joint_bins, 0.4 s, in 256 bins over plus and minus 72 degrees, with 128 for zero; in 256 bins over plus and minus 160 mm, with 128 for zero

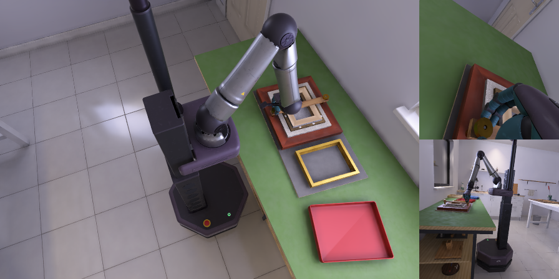R joints -12 43 -17 123 -87 -45 25, 417 93 916, 1 0 -100, 36 93 0, 22, tips 14 26 124, 24 64 125, 6 61 125, -10 43 56, -22 42 51. Torso joints 781. Base. Camera -82 -456 1989, 12 43 -90, 94 -35 -4

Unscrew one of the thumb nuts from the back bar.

119 139 123 101 75 99 114 17 128 129 127 128 127 127 128 128 128 128 128 128 128 128 128 129 128 128 128
